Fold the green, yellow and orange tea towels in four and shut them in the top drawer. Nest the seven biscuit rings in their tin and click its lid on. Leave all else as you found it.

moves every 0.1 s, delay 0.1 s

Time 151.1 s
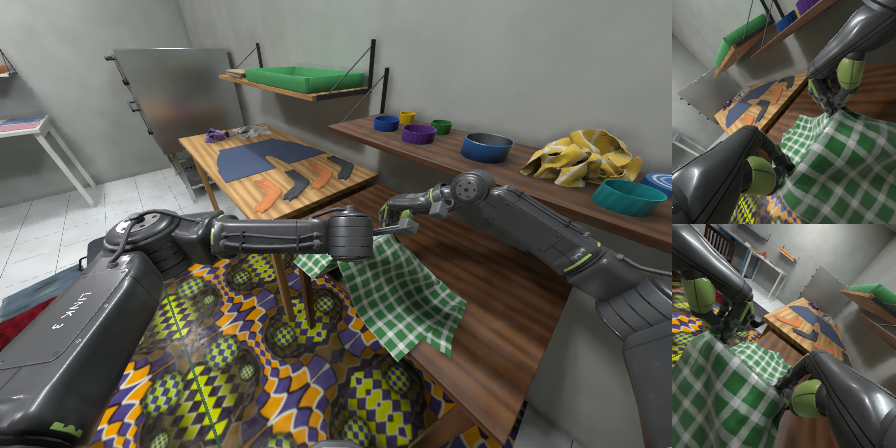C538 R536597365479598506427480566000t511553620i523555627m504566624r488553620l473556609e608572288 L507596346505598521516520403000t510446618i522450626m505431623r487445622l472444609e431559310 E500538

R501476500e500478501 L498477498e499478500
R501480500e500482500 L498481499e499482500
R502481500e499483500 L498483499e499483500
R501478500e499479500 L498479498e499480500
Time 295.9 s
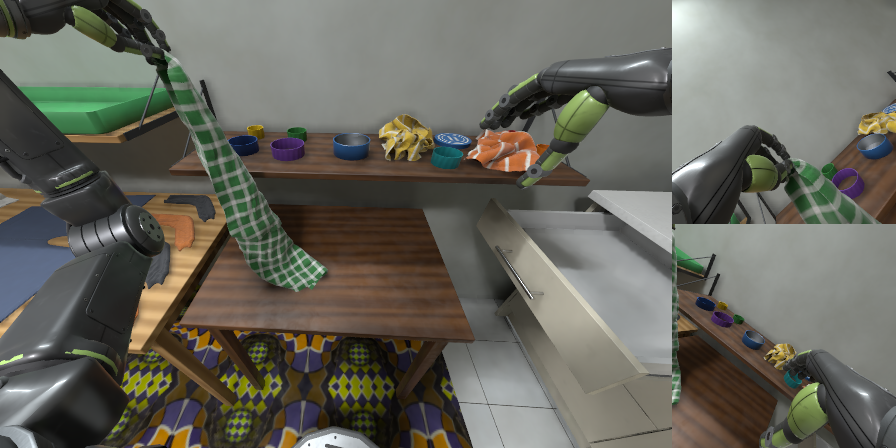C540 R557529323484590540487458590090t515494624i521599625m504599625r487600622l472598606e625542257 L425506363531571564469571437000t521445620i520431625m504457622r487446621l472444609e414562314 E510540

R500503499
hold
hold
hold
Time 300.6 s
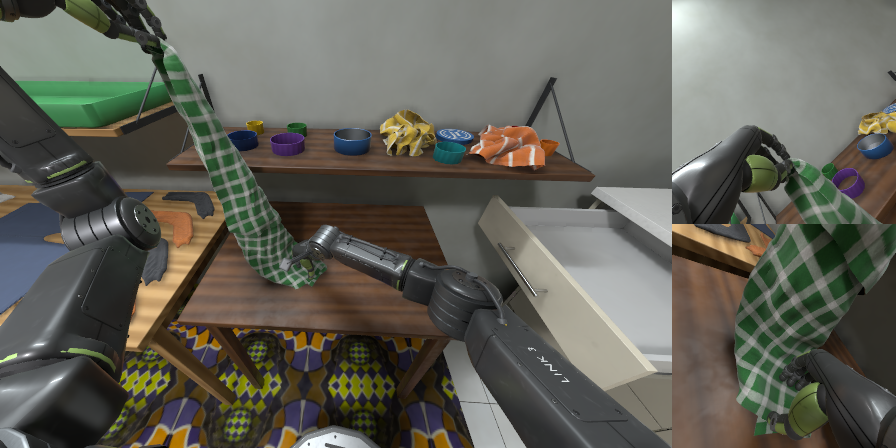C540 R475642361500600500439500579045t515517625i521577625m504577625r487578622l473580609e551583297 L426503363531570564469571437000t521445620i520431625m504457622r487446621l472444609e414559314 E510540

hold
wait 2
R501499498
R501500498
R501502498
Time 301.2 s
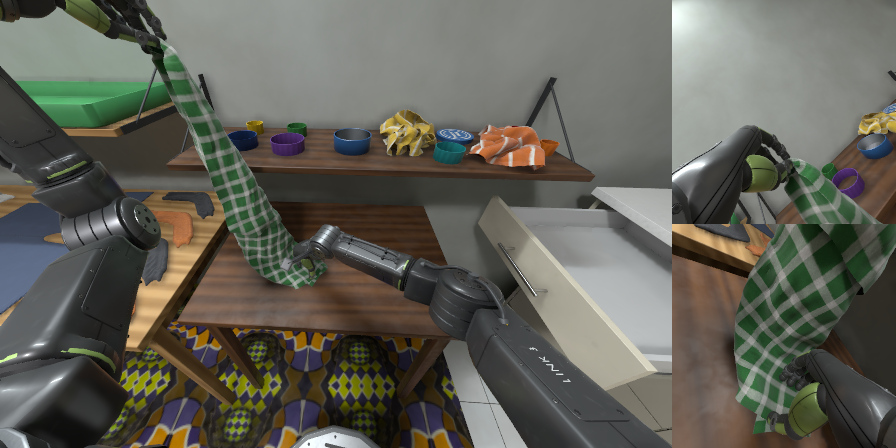C540 R475642361500600500439500579045t515517625i521577625m504577625r487578622l473580609e552583297 L426503363531570564469571437000t521445620i520431625m504457622r487446621l472444609e414559314 E510540

R500502499
R500502499
R501502499
R501503498
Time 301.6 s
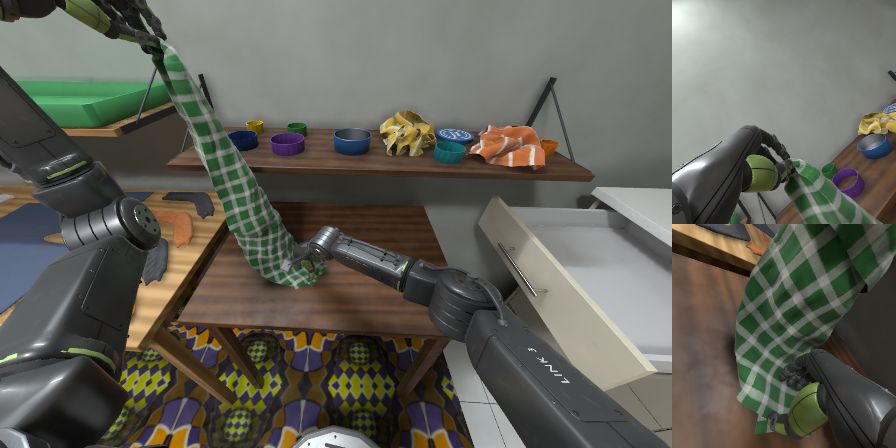C540 R475643361500600500439500579045t515517625i521577625m504577625r487578622l473580609e551584297 L425503363531570564469571437000t521445620i520431625m504457622r487446621l472444609e414559314 E510540

R501503498
R501503498
hold
R501503499
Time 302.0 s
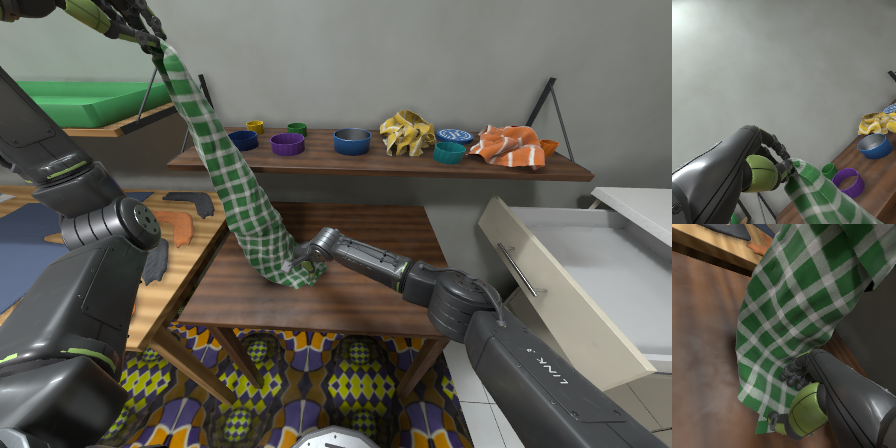C540 R475644362500600500439500579045t515517624i521577625m504577625r487578622l473580609e551584297 L425503363531570564469571437000t521445620i520431625m504457622r487446621l472444609e414559314 E510540

Rt501499500
hold
Rt501500500i501500501
Rm500501501
Rt501505500i500496501m500496501r500495500l500495500
Rt500505500i500494500l500494500
Rt500505500i500493500m500495500r500495500l500494500
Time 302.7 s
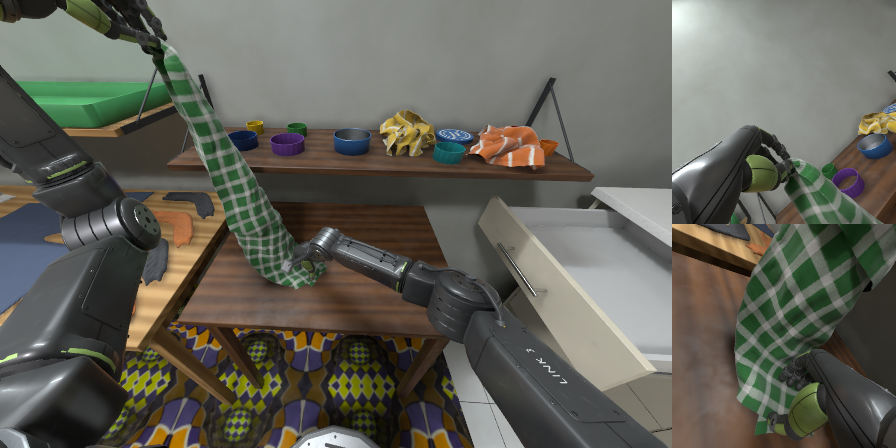C540 R475644362500600500439499579044t515517624i521576626m504576625r487577622l473578609e551584297 L425503363531570564469571437000t521445620i520431625m504457622r487446621l472444609e414560314 E510540

R502503497t500504500i500492499m500494499r500495500l500495500
Rt500504500i500493500m500494500r500495500l500495500
Rt500505500i500493500m500495500r500495500l500495500
Rt500505500i500494500m500495500r500495500l500495500
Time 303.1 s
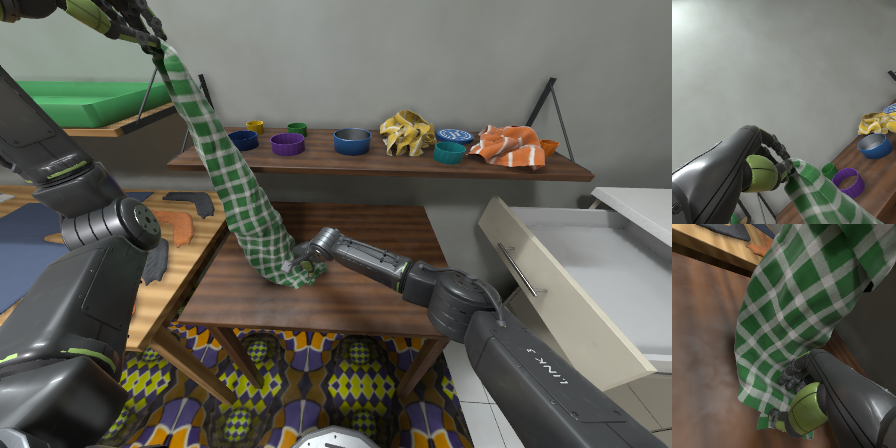C540 R475644362499600500438499579033t515521624i521569626m504569625r487569622l472571609e551585297 L425503363531570564469571437000t521445620i520431625m504457622r487446621l472444609e414560314 E510540

Rt500505500i500492499m500495500r500495500l500495500
Rt500506500i500492499m500495500r500495500l500495500
R502502498t500506500i500493500m500495500r500495500l500495500
Rt500507500i500494500m500495500r500495500l500495500
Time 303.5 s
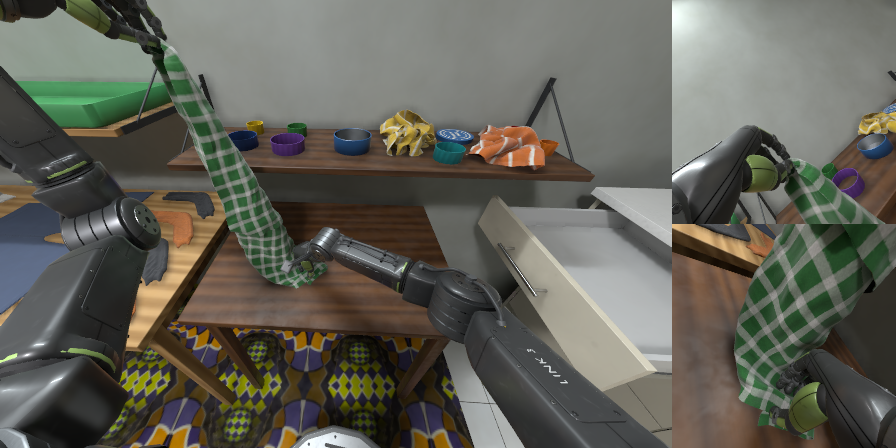C540 R475644362499600500438499579023t515524625i521562626m504563626r487563622l472564609e551585297 L425503363531570564469571437000t521445620i520431625m504457622r487446621l472444609e414560314 E510540

Rt500508500i500493500m500495500r500494500l500495500
R502503499t500508499i500492499m500494500r500494500l500495500
Rt501509499i500491499m500494500r500494500l500495500
Rt500509499i500491498m500494500r500494500l500495500
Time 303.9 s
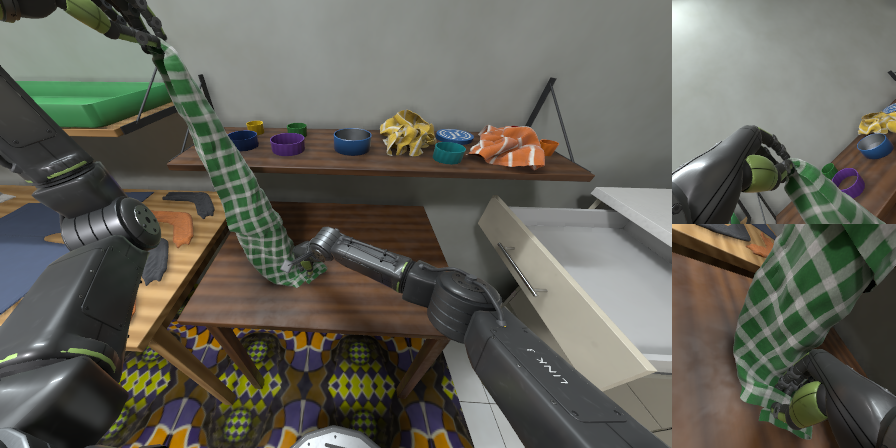C540 R475643362500600500439500579011t515530625i521556627m504556626r487556622l472558609e551584297 L425503363531570564469571437000t521445620i520431625m504457622r487446621l472444609e414560314 E510540

Rt500506499m500494499r500494500l501495500
R501502498t500502499m500494499r500494500l501495500
Rt501515495i499493497m500496498l500496500
Rt503527491i498488495m501495497
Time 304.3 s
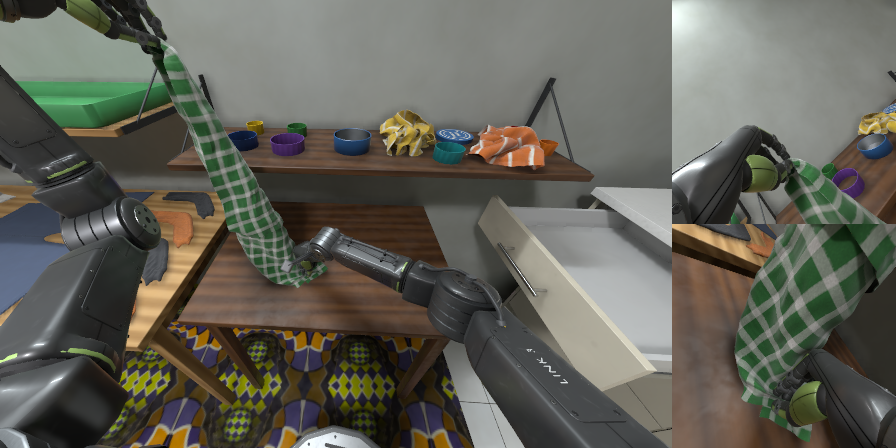C540 R475644362500600500439500579002t514533625i522549625m504550626r487549622l472551609e551584297 L425503363531570564469571437000t521445620i520431625m504457622r487446621l472444609e414560314 E510540

Rt505537483i497482491m501492495l500499500
R502503499
hold
hold
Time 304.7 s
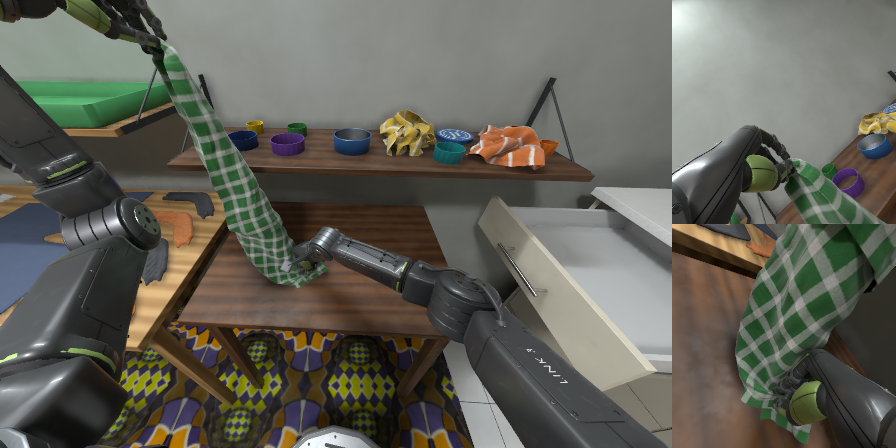C540 R475644362500600500439500579000t515536625i522549625m504550625r487547622l472549609e551584297 L425503363531570564469571437000t521445620i520431625m504457622r487446621l472444609e414560314 E510540

Rt505534484
R502502498
hold
hold
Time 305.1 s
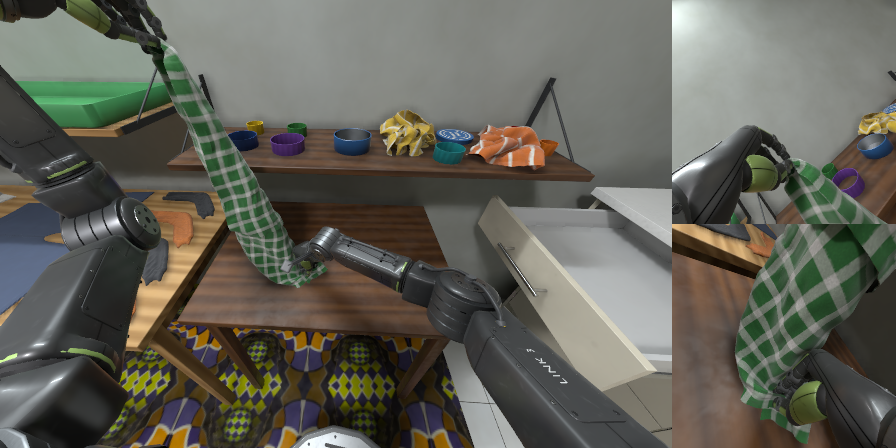C540 R475644362500600500439500579000t515537625i522549625m504550625r487547622l472549609e551584297 L425503363531570564469571437000t521445620i520431625m504457622r487446621l472444609e414560314 E510540

R501503499
hold
hold
R502503498
hold
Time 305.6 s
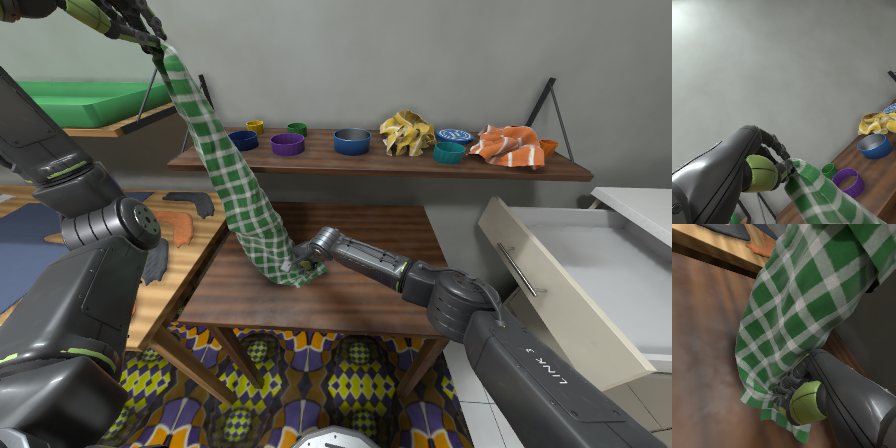C540 R475644362500600500439500579000t515537625i522549625m504550625r487547622l472549609e551584297 L425503363531570564469571437000t521445620i520431625m504457622r487446621l472444609e414560314 E510540

hold
hold
hold
R502502499
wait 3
R505498497 L501499498
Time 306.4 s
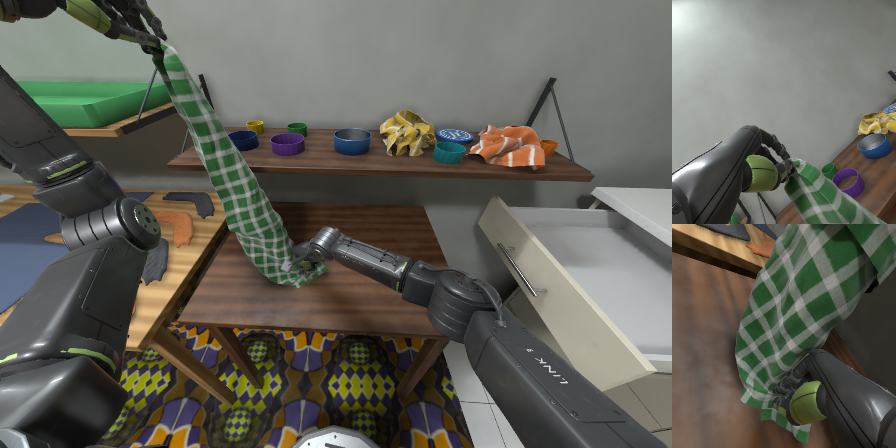C540 R475644362500600500439500579000t515537625i522549625m504550625r487547622l472549609e551584297 L425503363531570564469571437000t521445620i520431625m504457622r487446621l472444609e414559314 E510540

R508493496501499500500 L500500497499501501500e492502496
R511486495 L500501495e488503494
R513481494501500501500 L499502493499501501500e490502495
R515477493502500501500t504533484 L499502492498502501500e491503495
